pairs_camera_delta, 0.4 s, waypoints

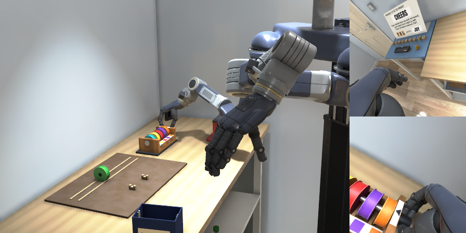R -36 51 2058, -13 98 16, -91 -18 38, 16, tips 15 30 124, 23 61 125, 6 61 125, -10 42 56, -22 42 51. L 123 89 904, 3 96 28, 92 -14 36, 96, tips 15 12 123, 21 -106 124, 4 -106 125, -13 -107 122, -28 -104 102. Base. Camera 682, -3 -96 -28

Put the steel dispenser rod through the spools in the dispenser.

R: position x=-1 y=+1 z=+0 rotation rx=+0.6 ry=+0.5 rz=+0.1 grip=+5 thumb thumb_x=+0 thumb_y=-4 thumb_z=+0 index index_x=+0 index_y=+3 index_z=+0 middle middle_x=+0 middle_y=+3 middle_z=+0 ring ring_x=+0 ring_y=+0 ring_z=+0 little little_x=+0 little_y=+0 little_z=+0 | L: position x=+0 y=+0 z=+0 rotation rx=+0.0 ry=+0.0 rz=+0.1 | base forward=+0 left=+0 turn_left=+0.0
